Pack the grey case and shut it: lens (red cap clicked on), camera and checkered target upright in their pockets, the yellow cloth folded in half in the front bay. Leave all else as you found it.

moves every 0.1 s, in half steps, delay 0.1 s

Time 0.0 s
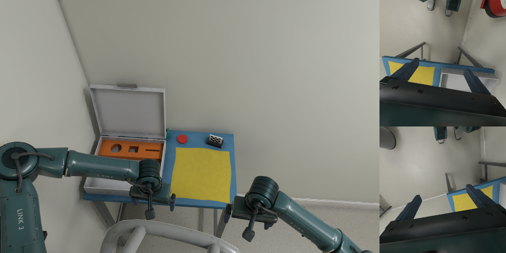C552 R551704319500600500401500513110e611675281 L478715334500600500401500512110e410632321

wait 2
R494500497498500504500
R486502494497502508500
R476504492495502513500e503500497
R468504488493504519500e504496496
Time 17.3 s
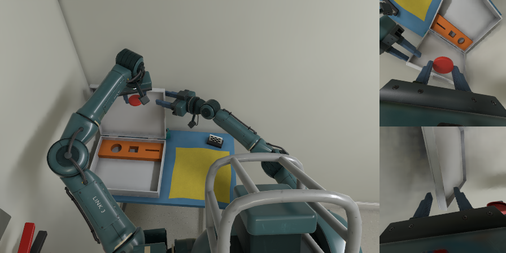C552 R475692438413520545453491412048e580695366 L456671412490596528405499468048e436635328

R499494445526490484500e538502506
R498496435531488483500e539502505
R497500428532488482500
R495504426531488480500
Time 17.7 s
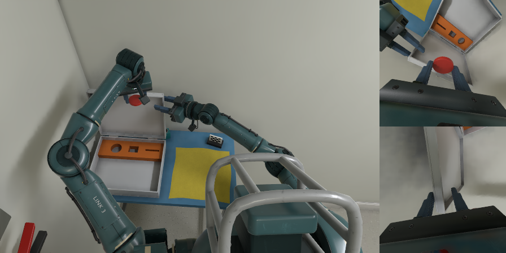C552 R474691428412521543458511410042e585696367 L456671412490596528405499468048e436635328

R497510425531486480500
R497514425532486482500
R497522425532486482500
R497526425532486482500
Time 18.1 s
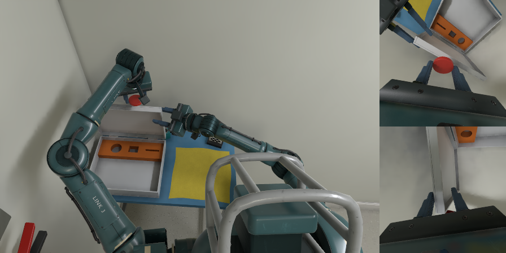C552 R474692413412524540470537412041e591699367 L456671412490596528405499468048e436635328

R498534426531484480500
R498538429531484483500
R499544431531484483500
R498550432531484483500
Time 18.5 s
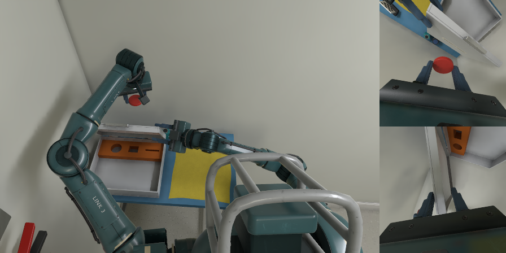C552 R473699397411527537485560421041e594702365 L456671412490596528405500468048e436635328

R497554438531484483500
R499560442532484485500
R500562446532484485500
R500566449532484485500
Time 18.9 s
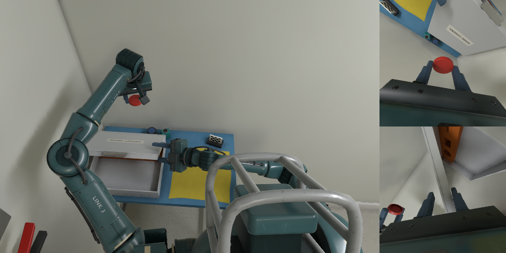C552 R473711383410529533502578437042e596706363 L456671412490596528405499468048e436635328

R498568456532484485500
R499570463530484486500
R499560472526486487500
R501546480520488490500
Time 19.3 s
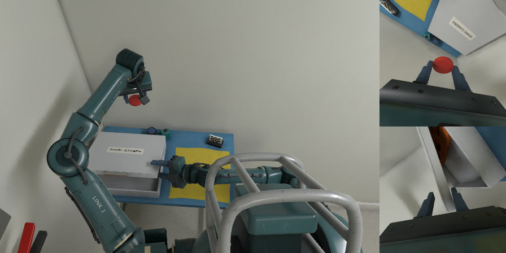C552 R472727373410532530519590460042e597712361 L456671412490596528405499468048e436635328

R501524489
hold
R500500500500500500500
hold
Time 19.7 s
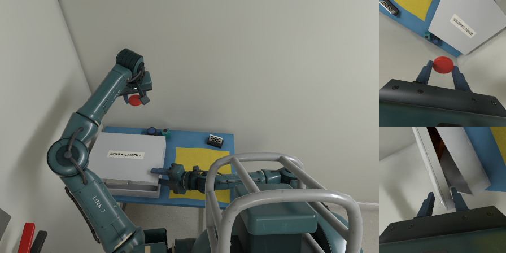C552 R473731371410533528524592467042e597712360 L456671412490596528405499468048e436635328

hold
L502536517
L505574533501498499500
L506598540500496500500
L508600541500494500500
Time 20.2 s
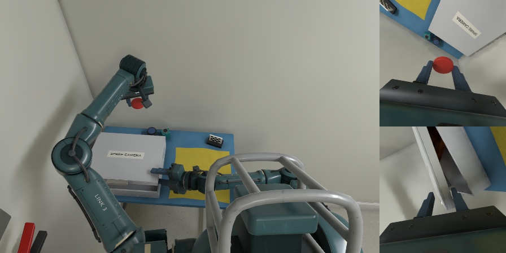C552 R473731371410533528524591467042e597712360 L457681416490596528406500467048e436638331

L509604543501494499500e518538535
L508604544
L506604543501496499500
L506604543500496500500
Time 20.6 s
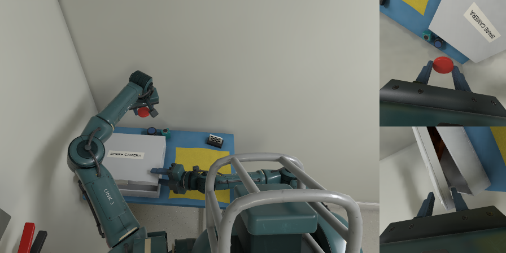C552 R473731371410533528524591467042e597712360 L459705426489596527407500463048e441649340

L508604544501496501500
L508602544503496500500
L506596540501496499500
L507582534500496500500
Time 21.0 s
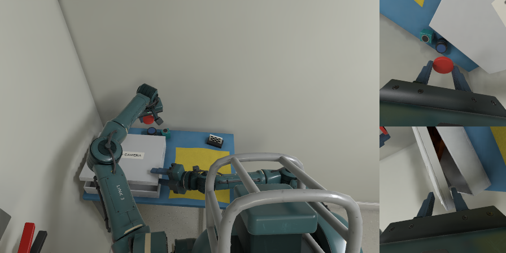C552 R473731371410533528524591467042e597712360 L460725434489596527408500461048e447659346

L506548522
L502516509
hold
hold
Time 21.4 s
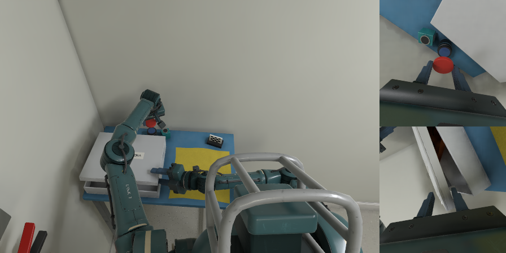C552 R473731371410533528524591467042e597712360 L461733438488595527409500459048e453667350

hold
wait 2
L501524499
L500550497
L500558497
